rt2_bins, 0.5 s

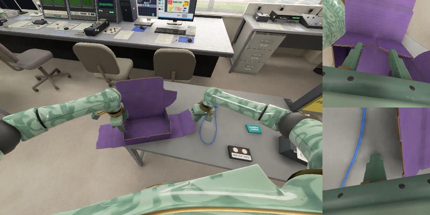R 443 -303 19, 0 14 -99, 6 99 14, 0. L 454 125 87, 1 1 -100, 100 -8 1, 53. Base. Head -11 53. Camera 123 -15 627, 59 -12 -79, -20 -98 0

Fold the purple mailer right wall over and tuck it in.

0 129 128 127 128 128 128 254 128 128 128 128 128 128 128 128 128 128 128 128
